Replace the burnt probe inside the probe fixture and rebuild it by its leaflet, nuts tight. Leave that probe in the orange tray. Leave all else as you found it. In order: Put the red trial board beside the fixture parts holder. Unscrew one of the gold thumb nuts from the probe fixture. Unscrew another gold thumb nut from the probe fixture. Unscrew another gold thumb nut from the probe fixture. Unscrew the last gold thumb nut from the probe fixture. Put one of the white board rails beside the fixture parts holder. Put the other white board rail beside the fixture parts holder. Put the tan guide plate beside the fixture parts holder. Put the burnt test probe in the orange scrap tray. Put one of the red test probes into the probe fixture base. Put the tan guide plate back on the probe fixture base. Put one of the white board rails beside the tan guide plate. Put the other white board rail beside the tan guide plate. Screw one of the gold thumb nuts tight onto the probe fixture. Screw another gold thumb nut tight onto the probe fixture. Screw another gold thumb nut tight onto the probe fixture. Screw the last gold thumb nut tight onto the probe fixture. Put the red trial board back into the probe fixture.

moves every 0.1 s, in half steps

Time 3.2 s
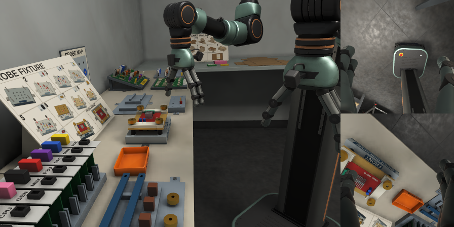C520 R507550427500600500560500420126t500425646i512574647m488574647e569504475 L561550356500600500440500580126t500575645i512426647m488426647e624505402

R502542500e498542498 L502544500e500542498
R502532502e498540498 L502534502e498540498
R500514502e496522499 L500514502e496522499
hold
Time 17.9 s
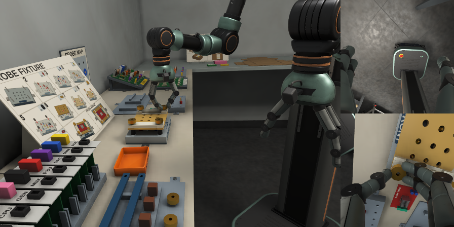C520 R491564455500600500403500476014t500484644i512515646m488515646e555513502 L561556355500600500440500580126t500575645i512426647m488426647e624512402

R500498502500382500500t500521490i500484493m500484493
R500496502500384500500t500523489i500482493m500482492
R500496502500386500500
R500498502500386500500
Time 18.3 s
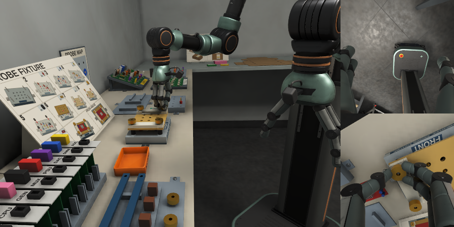C520 R491564455500600500464500407014t500484644i512515646m488515646e555513502 L561556356500600500440500580126t500575645i512426647m488426647e624512402

R500498502500386500500i500482492
R500496500500382500500
R500496500500382500500
R500498500500386500500
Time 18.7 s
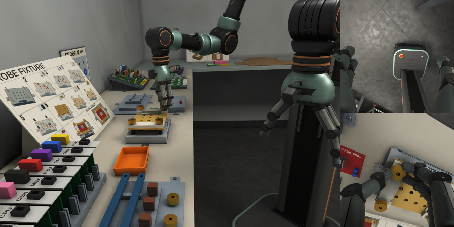C520 R490564455501600500546499411014t500484644i512515646m488515646e554513502 L561556356500600500440500580126t500575645i512426647m488426647e624512402

R502496500500386502500
R502496500500382502500
R502498500500382500500
R502496500500384500500
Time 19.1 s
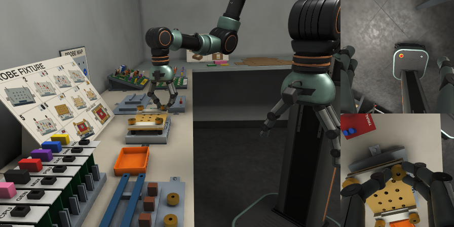C520 R490564455500600500597499477014t500484644i512514646m488515646e554513502 L561556355500600500440500580126t500575645i512426647m488426647e624512402

R502496500500386500500
R502498500500388502500
R502496500500418502500
R502496500500464500500
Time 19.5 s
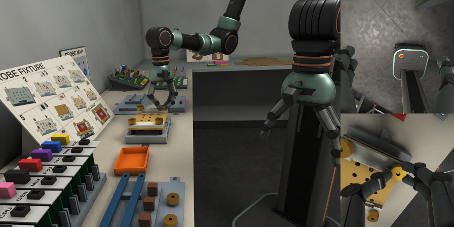C520 R490564455500600500591500542014t500484644i512514646m488515646e554513502 L561556355500600500440500580126t500575645i512426647m488426647e624512402

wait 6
Rt500515493i500488495m500488495
Rt500504499i500497499m500497499
Rt500499500i500501500m500501500
R502496500500502500500t500498500i500502500m500502500
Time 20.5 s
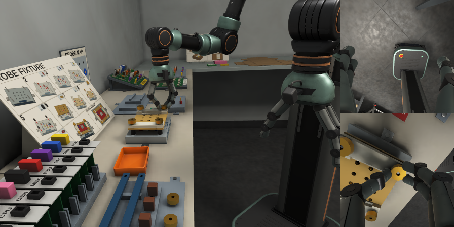C520 R490564455500600500590500543016t500483645i512516646m488516646e554513501 L561556356500600500440500580126t500575645i512426647m488426647e624512402

R502496500500510500500t500497500i500503500m500503500
R502496502500526500500
R502498502500560502500m500502500
R502498502500594500500
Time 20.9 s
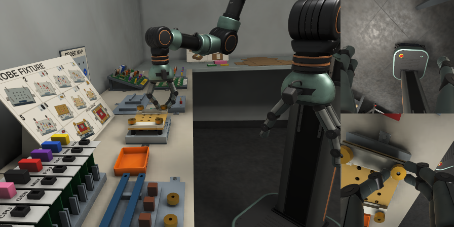C520 R490564455500600500598500522022t500480645i512519646m488519646e554513501 L561556356500600500440500580126t500575645i512426647m488426647e624512402

R502498502500612500500
R502498502500614500500i500502500m500501500
R504498501500614500500t500499500m500502500
R504498501500616500500
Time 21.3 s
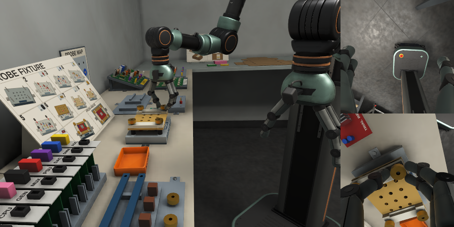C520 R490564455500600500582500443023t500480645i512520646m488520646e554513502 L561556356500600500440500580126t500575645i512426647m488426647e624512402

R502498504500618500500t500498500i500501500
R502498502500614500500
R504498501500614500500i500501500
R504498501500616500500
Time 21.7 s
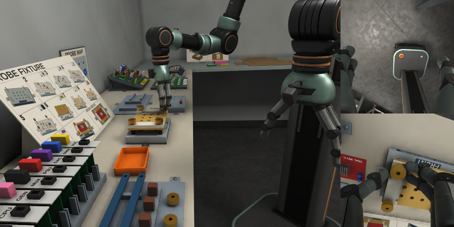C520 R490564455500600500511500401026t500478645i512521646m488521646e554513502 L561556356500600500440500580126t500575645i512426647m488426647e624512402

R504498499500616500500
R504498499500616500500
R504498499500614500500
R504498499500616500500
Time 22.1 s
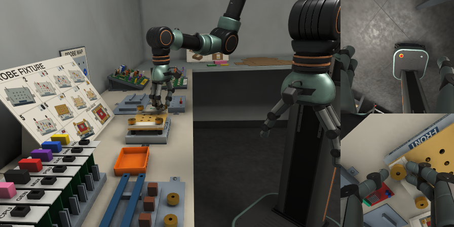C520 R491564455500600500441500419027t500478645i512521646m488521646e555513502 L561556355500600500440500580126t500575645i512426647m488426647e624512402

R502498500500616500500
R502498500500614500500
R502498500500614500500
R502498498500616500500
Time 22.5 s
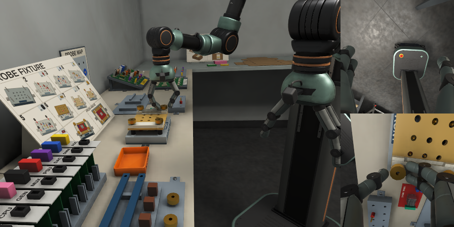C520 R491564455500600500400500502027t500478645i512521646m488521646e555513502 L561556356500600500440500580126t500575645i512426647m488426647e624512402

R502498498500614500500
R502498498500612500500
R502498500500616500500
R502496500500616500500
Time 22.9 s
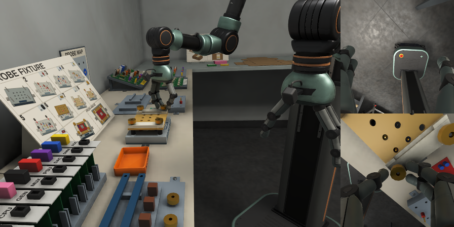C520 R491564454500600500427500568027t500478645i512521646m488521646e555513501 L561556355500600500440500580126t500575645i512426647m488426647e624512402

R500496500500616500500
R500498500500614500500
R500498500500614500500
R500498502500618500500
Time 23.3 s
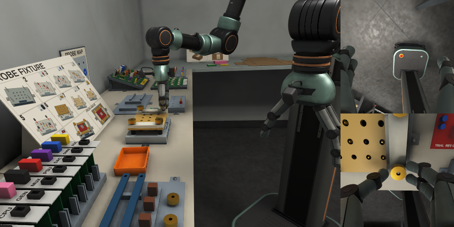C520 R490564454500600500513500599027t500478645i512521646m488521646e554513501 L561556356500600500440500580126t500575645i512426647m488426647e624512402

R500498502500616500500
R502498502500582500500
R502498502500534500500
hold
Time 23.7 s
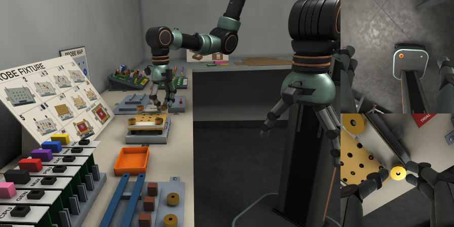C520 R490564454500600499566500575027t500478645i512521646m488521646e554513502 L561556356500600500440500580126t500575645i512426647m488426647e624512402

R502498500
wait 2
Rt500504500i500496500m500496500
hold
Ri500496500m500496500
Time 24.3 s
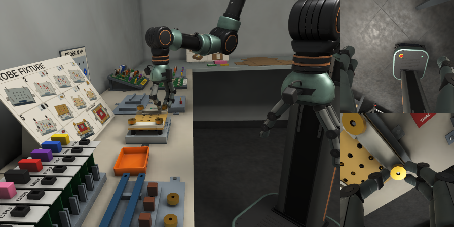C520 R490564454500600499566500575022t500480645i512519646m488519646e554513502 L561556356500600500440500580126t500575645i512426647m488426647e624512402

R502498500500498500500i500499500m500499500
R502498502500490500500t500508497i500494498m500494498
R502498502500474500500t500518493i500487495m500487495
R502498500500440502500t500524488i500481492m500481492
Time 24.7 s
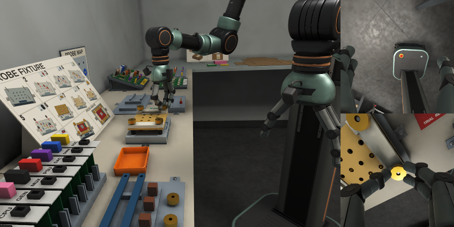C520 R490564454501600499559500581017t500482645i512517646m488516646e554513502 L561556355500600500440500580126t500575645i512426647m488426647e624512402

R504498499500406502500
R504496501500390500500t500523488i500481492m500481492
R504496501500384500500t500523489m500482493
R502496502500384500500i500480492
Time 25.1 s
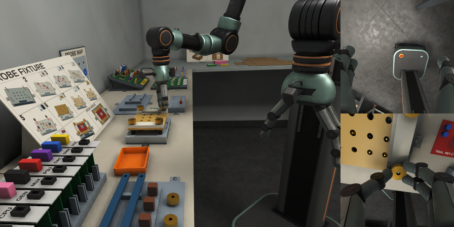C520 R491564454500600500476500597015t500484644i512517646m488515645e555513501 L561556355500600500440500580126t500575645i512426647m488426647e624512402

R502496502500386500500
R502496502498386500500
R502496502498384500500
R502496502500384500500
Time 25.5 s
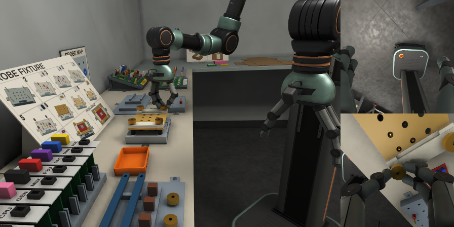C520 R491564455500600500412500547015t500484644i512516646m488514645e555513502 L561556356500600500440500580126t500575645i512426647m488426647e624512402

R502496502500384502500
R502496502500384500500
R500496502500384500500
R500496500500384500500
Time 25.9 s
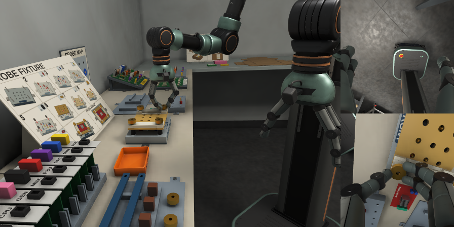C520 R491564455500600500406500465015t500484644i512516646m488514645e555513502 L561556356500600500440500580126t500575645i512426647m488426647e624512402

R502496500498384500500
R502496500500384500500
R502496500500386500500
R502496500500384500500
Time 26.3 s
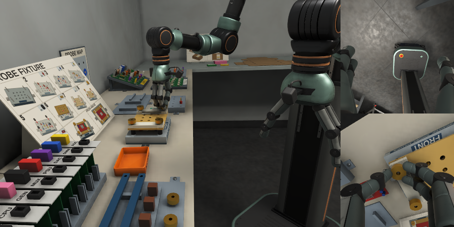C520 R491564455500600500454500411015t500484644i512516646m488514645e555513502 L561556356500600500440500580126t500575645i512426647m488426647e624512402

R502496500500384500500
R502496500500384500500
R502496500500386500500
R502496500500386500500
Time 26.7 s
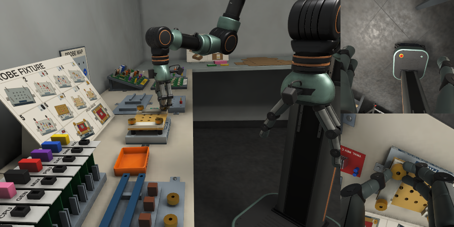C520 R490564455500600500546500411015t500484644i512516646m488514645e554513502 L561556356500600500440500580126t500575645i512426647m488426647e624512402

R502496500500384500500
R502496500500382502500
R502496500500386502500
R502496500500386500500
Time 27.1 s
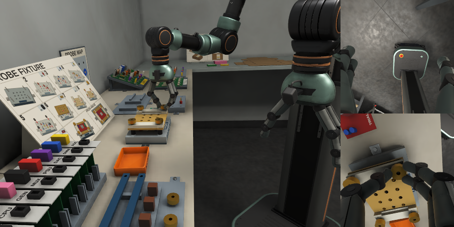C520 R490564455500600500597500476015t500484644i512517646m488514645e554513502 L561556355500600500440500580126t500575645i512426647m488426647e624512402

R502496500500386500500
R502496500500386500500
R502496502500416502500
R502496502
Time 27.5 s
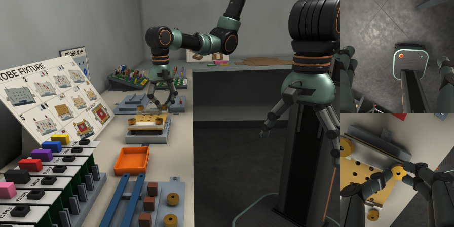C520 R490564454500600500591500542015t500484644i512516646m488514645e554513501 L561556355500600500440500580126t500575645i512426647m488426647e624512402

R502498502500492500500
hold
hold
Rt500521490i500482492m500486494
R502496502500502500500t500510496i500492497m500493497
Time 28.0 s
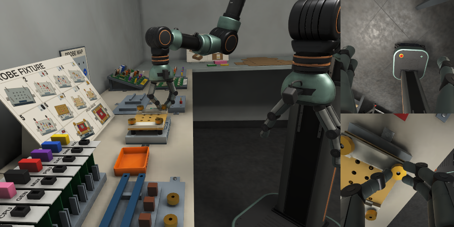C520 R490564454500600500590500543015t500484644i512517646m488514645e554513501 L561556355500600500440500580126t500575645i512426647m488426647e624512402

Rt500499500i500501500m500501500
R502498502500502500500t500498500i500502500m500502500
R502498502500510502500t500497500i500503500m500503500
R502498502500526500500
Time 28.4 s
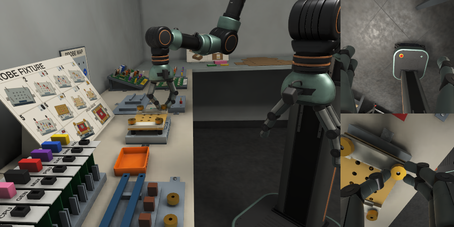C520 R490563455500600500592500540020t500481645i512519646m488517646e554513501 L561556356500600500440500580126t500575645i512426647m488426647e624512402

R502498502500560500500i500501500
R500498502500594500500
R502498502500610500500
R502498502500616500500t500501500m500499500
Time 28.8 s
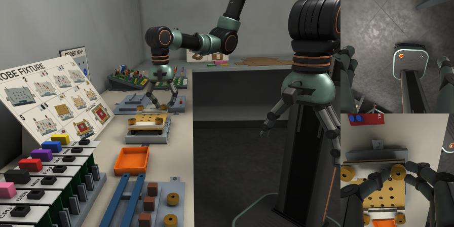C520 R490563455500600500598500481022t500480644i512520646m488518646e554513502 L561556356500600500440500580126t500575645i512426647m488426647e624512402

R502498502500614500500t500501500m500501500
R502498502500616500500t500499500i500501500m500502500
R504498501500614500500
R504498501500618500500
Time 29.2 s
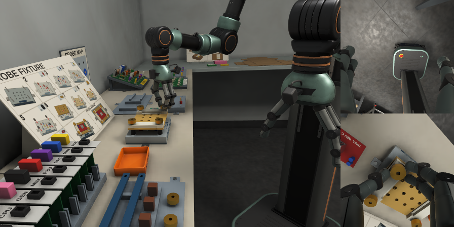C520 R490564455500600500551500414023t500480644i512521646m488520646e554513502 L561556356500600500440500580126t500575645i512426647m488426647e624512402

R504498501500614500500t500498501m500501501
R504498501500614500500m500501501
R504496501500616500500
R502496500500614500500
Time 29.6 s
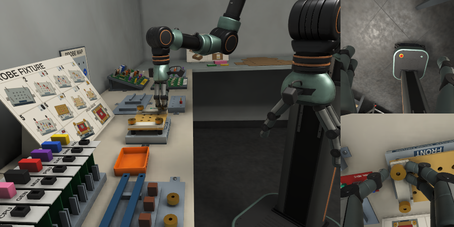C520 R491563455500600500468500405026t500478645i512521646m488521647e555513502 L561556355500600500440500580126t500575645i512426647m488426647e624512402

R502498500500614500500i500501501
R504498499500618500500
R504498499500614500500
R504498499500614500500
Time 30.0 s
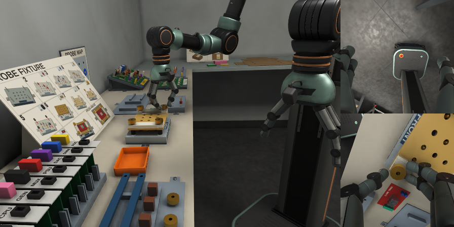C520 R491563455500600500408500460027t500478645i512522647m488521647e555513502 L561556355500600500440500580126t500575645i512426647m488426647e624512402

R502498498500616500500
R502498498500614500500
R502498500500612500500
R502498500500614500500
